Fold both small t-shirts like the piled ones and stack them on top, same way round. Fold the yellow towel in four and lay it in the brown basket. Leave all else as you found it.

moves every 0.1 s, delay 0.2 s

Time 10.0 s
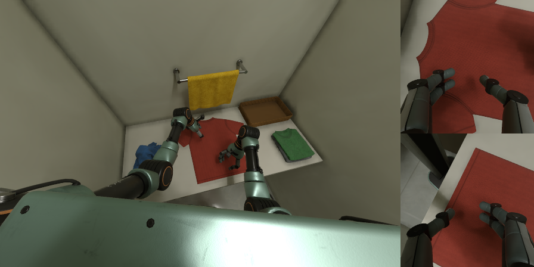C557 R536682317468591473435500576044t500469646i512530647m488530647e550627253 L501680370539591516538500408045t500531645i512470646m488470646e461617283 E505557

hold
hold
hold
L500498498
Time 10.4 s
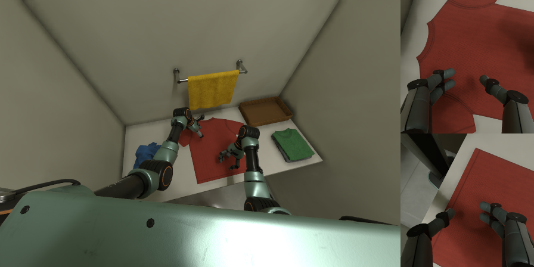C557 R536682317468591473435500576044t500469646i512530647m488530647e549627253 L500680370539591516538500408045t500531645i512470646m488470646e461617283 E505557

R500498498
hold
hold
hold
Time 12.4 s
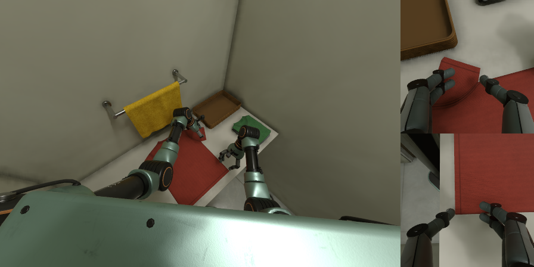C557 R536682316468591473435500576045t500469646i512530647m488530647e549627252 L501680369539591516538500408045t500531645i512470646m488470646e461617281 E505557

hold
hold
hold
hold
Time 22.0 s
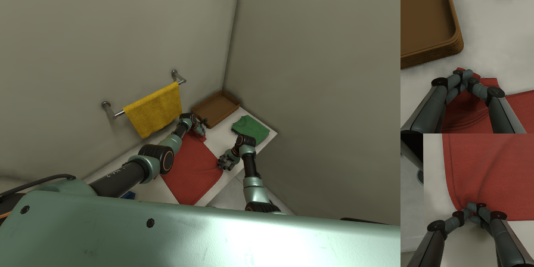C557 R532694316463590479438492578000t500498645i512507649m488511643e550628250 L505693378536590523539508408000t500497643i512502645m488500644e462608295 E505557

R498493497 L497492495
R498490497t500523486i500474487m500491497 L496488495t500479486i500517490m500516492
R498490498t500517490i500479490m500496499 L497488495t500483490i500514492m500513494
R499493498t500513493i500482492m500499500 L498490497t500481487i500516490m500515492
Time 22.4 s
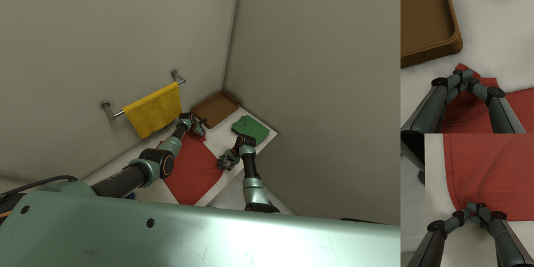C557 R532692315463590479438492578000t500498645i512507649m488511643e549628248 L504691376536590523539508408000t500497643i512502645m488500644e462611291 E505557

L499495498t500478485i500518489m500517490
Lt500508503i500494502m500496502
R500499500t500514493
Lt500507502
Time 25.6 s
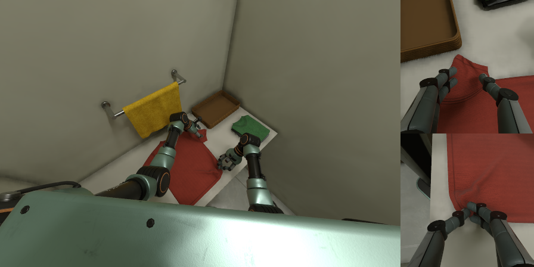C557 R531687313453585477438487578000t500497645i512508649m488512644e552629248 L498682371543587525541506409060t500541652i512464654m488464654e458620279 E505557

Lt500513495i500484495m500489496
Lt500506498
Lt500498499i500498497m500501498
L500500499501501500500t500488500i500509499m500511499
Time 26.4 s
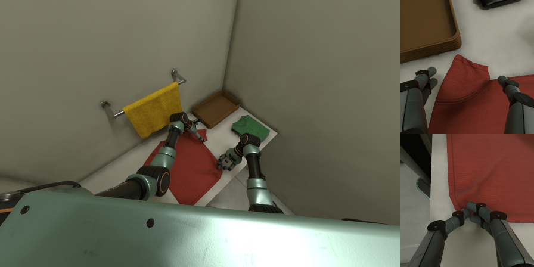C557 R531687314453585477438487578000t500497645i512508649m488512644e552629248 L499683372543587525540507409111t500565646i512437647m488437647e458620279 E505557

L504502499501505501500t500495500i500511500m500512500
L503502500501504501500t500495500i500512500m500512500
L504502500500504501500t500493500i500511500m500512500
L503502500500504500500t500492500i500512500m500512500
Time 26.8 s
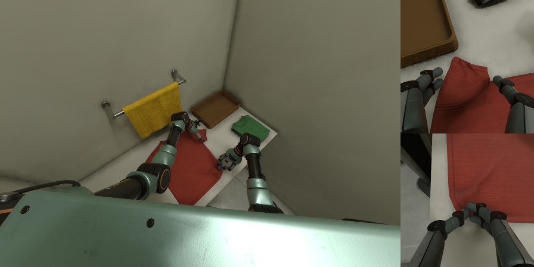C557 R531687313453585477438487578000t500497645i512508649m488512644e552629248 L501684372543587523534508406090t500557646i512449647m488449647e459618281 E505557

L504502499501505500500t500492500i500512500m500512500
L503502499501505501500t500491500i500512500m500512500
L504501500501504501500t500491500i500512500m500512500
L504502500500504501500t500491500i500505500m500505500
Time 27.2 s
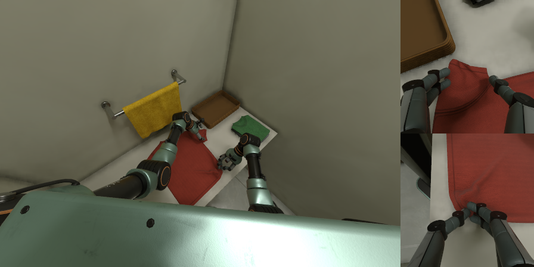C557 R531687313453585477438487578000t500497645i512508649m488512644e552629248 L502685372544587520527508404068t500548646i512463647m488463647e459617283 E505557

L504503500500504500500t500489500i500505500m500505500
L503502500500505500500t500488500
L503502499501505501500t500498499i500503499m500503499
L503502499501503501500t500490498i500511498m500510498
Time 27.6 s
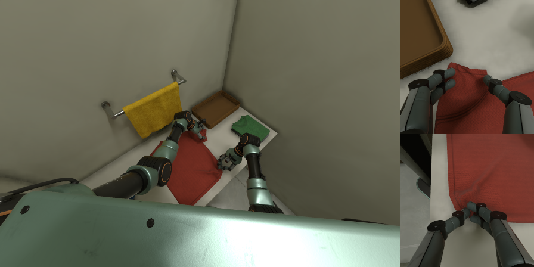C557 R531687313453585477438487578000t500497645i512508649m488512644e552629248 L504687372545588518522509403049t500537646i512471647m488471647e460615286 E505557

L504503499501502501500t500498500i500501500m500501500
L502504500t500489498i500506499m500505499
L502505500t500499501i500496501m500496501
L502505500501500501500
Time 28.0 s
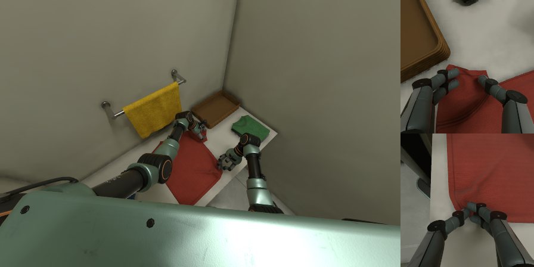C557 R531687313453585477438487578000t500497645i512508649m488512644e552629248 L505688372544588517517510402035t500529645i512477646m488477646e460614288 E505557

L502504500
L502505499
L502505499501499501500
L502504499i500499500
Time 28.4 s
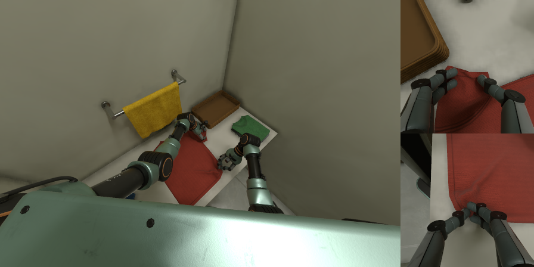C557 R531687313453585477438487578000t500497645i512508649m488512644e552629247 L506691373544588517517511402037t500528646i512474647m488474646e461612290 E505557

L501502499501499500500
L500500500501500500500
hold
hold
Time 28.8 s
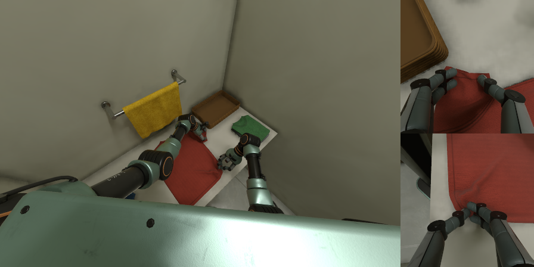C557 R531687313453585477438487578000t500497645i512508649m488512644e552629248 L507693373543588519518512402037t500528646i512473647m488474646e461612290 E505557

hold
hold
hold
hold
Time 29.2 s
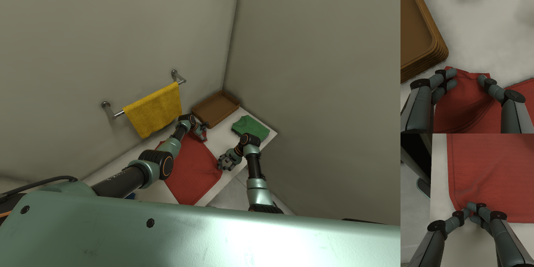C557 R531687313453585477438487578000t500497645i512508649m488512644e552629248 L507693373543588519517513402037t500528646i512473647m488474646e461611291 E505557

Lt500501500
hold
hold
hold
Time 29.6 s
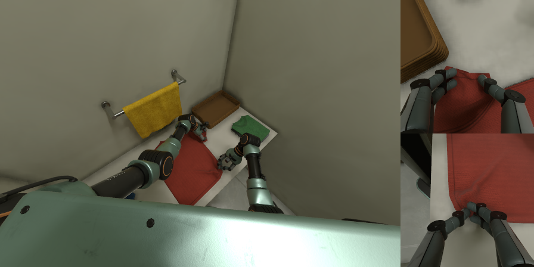C557 R531687313453585477438487578000t500497645i512508649m488512644e552629248 L507693373543588519517513402038t500528646i512473647m488474646e461611291 E505557

L500499498
L500500499
L501501499
hold
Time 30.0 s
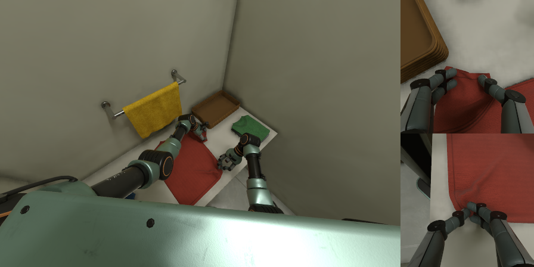C557 R531687313453585477438487578000t500497645i512508649m488512644e552629248 L507693373543588519517513402038t500528646i512473647m488474646e461612290 E505557

L501501499
hold
L500501499
hold
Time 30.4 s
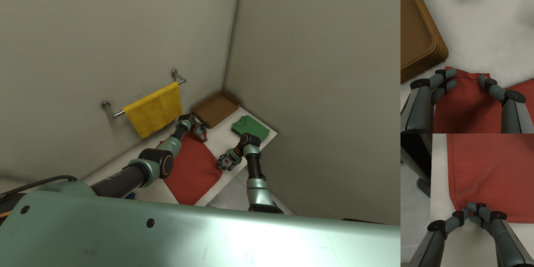C557 R531687314453585477438487578000t500497645i512508649m488512644e552629248 L507693374543588519517513402038t500528645i512473647m488474646e462611292 E505557

hold
hold
Lt500495500i500505500m500505500
L500502498501499500500
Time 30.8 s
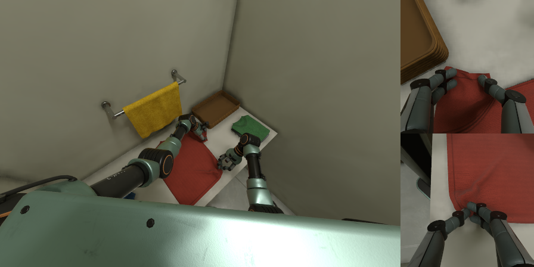C557 R531687314453585477438487578000t500497645i512508649m488512644e552629248 L507693374543588519517512402038t500528645i512473647m488474646e461611292 E505557

Li500505500
L500502498502500500500t500496500i500505500m500505500
L500502499502500501500t500496500i500505500m500505500
Lt500496500i500505500m500505500
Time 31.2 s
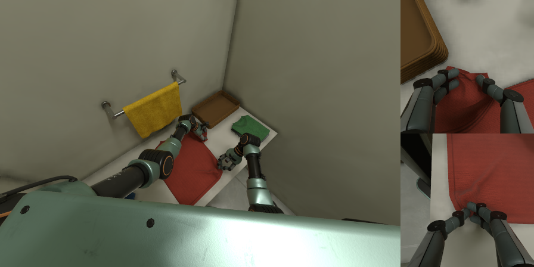C557 R531687314453585477438487578000t500497645i512508649m488512644e552629248 L508693373543588520518513403029t500524645i512478647m488478646e462611291 E505557

L499502499501499500500t500496500i500505500m500505500
L499502499502499500500t500496500i500505500m500505500
Li500505500m500505500
Lt500496501i500505500m500505500
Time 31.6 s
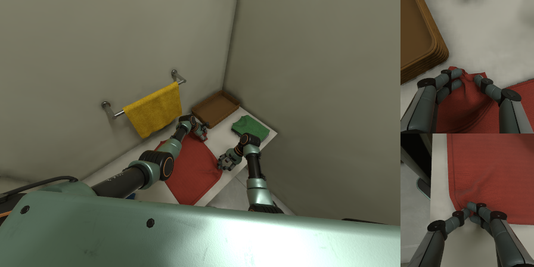C557 R531687314453585477438487578000t500497645i512508649m488512644e552629248 L508693374543588521519515403020t500520645i512483647m488483647e462612290 E505557

L500502498501499500500i500505500m500505500
Lt500496501i500505500m500506500
L500503497501499501500t500495500i500505500m500506500
Lt500494500i500505500m500506500
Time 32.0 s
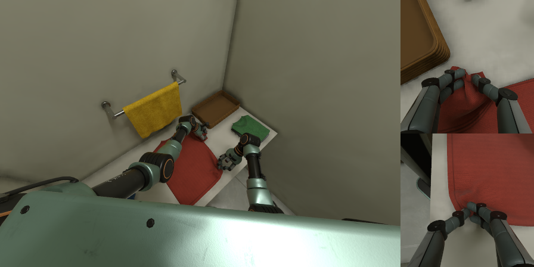C557 R531687314453585477438487578000t500497645i512508649m488512644e552629248 L508693374542587524520517403012t500516646i512489647m488487647e462613289 E505557

L500503497500500500500t500494500i500506500m500507500
Lt500494500i500506500
Lt500494500i500506500m500507499
Lt500493499i500505499m500508498
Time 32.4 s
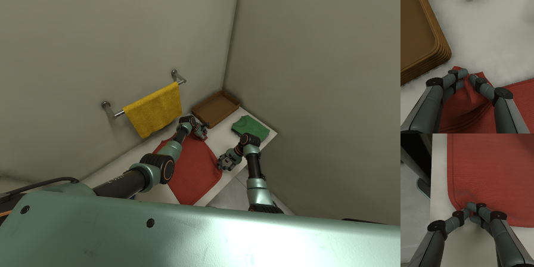C557 R531687314453585477438487578000t500497645i512508649m488512644e552629248 L508693374542587525520518404002t500511646i512494647m488490648e462613288 E505557

Lt500492499m500508499
Lt500497499m500506499
Lt500487493i500512495m500511495
Lt500475486i500521490m500520490
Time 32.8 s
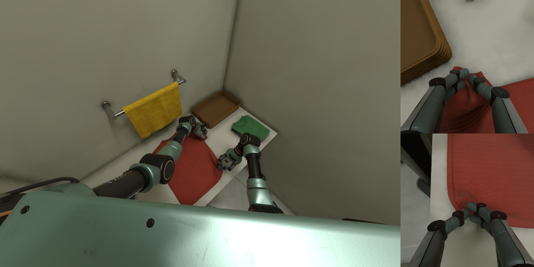C557 R531687314453585477438487578000t500497645i512508649m488512644e552629248 L508693375542587526520519404000t500508647i512495648m488492648e462613288 E505557

Lt500467478i500528484m500527484
Lt500468479
hold
Li500525485m500526486
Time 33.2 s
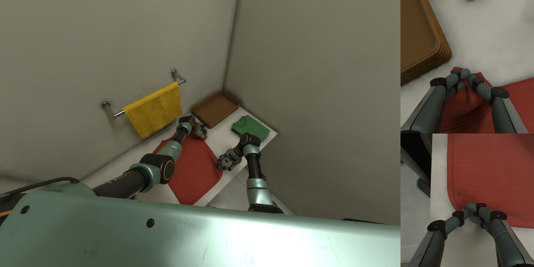C557 R531687314453585477438487578000t500497645i512508649m488512644e552629248 L508693374542587526520519404000t500506646i512498647m488493647e462613288 E505557

hold
hold
L499501495497500499500
L497497494496499498500
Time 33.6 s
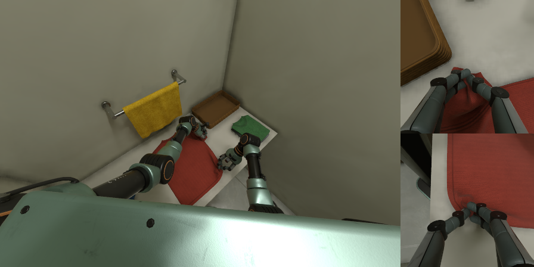C557 R531687314453585477438487578000t500497645i512508649m488512644e552629248 L508693374542587526520519404000t500506646i512498647m488493647e462613288 E505557

L495492494495499496500
L494488495495499495500t500471482i500523486m500524487
L494487497496499496500t500477487i500519490m500520491
L495490497497499498500t500482491i500514493m500515493
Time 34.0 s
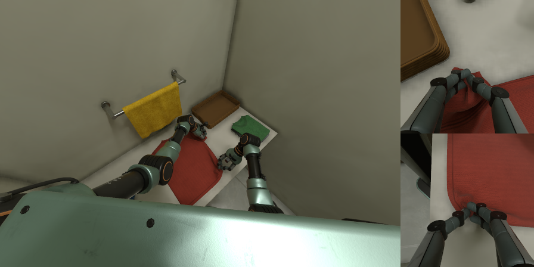C557 R531687313453585477438487578000t500497645i512508649m488512644e552629248 L506691372545587521521513403000t500506646i512498647m488493647e461614287 E505557

L498494498498499499500t500484492i500513494m500514494
hold
hold
Li500513493
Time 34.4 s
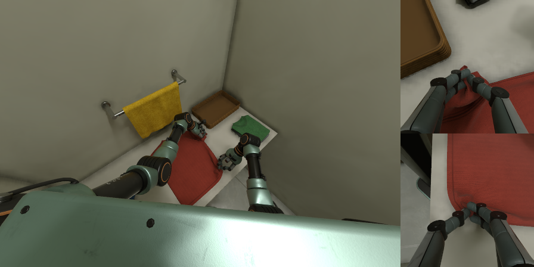C557 R531687313453585477438487578000t500497645i512508649m488512644e552629248 L505688372547586518523508403000t500507646i512498648m488493648e460615286 E505557

hold
hold
hold
hold
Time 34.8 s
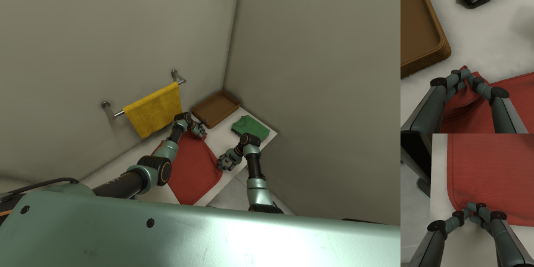C557 R531687313453585477438487578000t500497645i512508649m488512644e552629248 L505688372547586518523508403000t500507646i512498648m488493648e459615286 E505557

hold
hold
hold
hold
